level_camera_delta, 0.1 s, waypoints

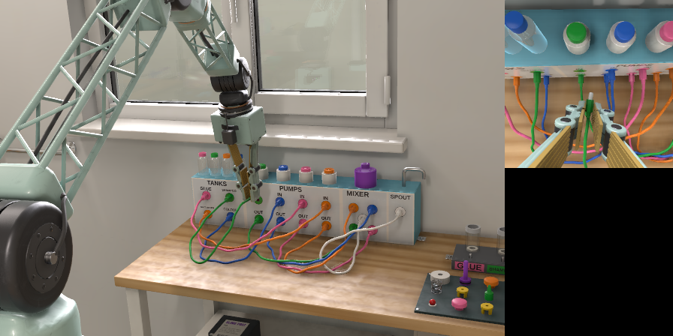R -41 612 1773, 10 99 13, 85 -1 -53, 13. Camera 761, -2 29 96, 100 6 0

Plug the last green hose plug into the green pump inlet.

R498521525501485500487
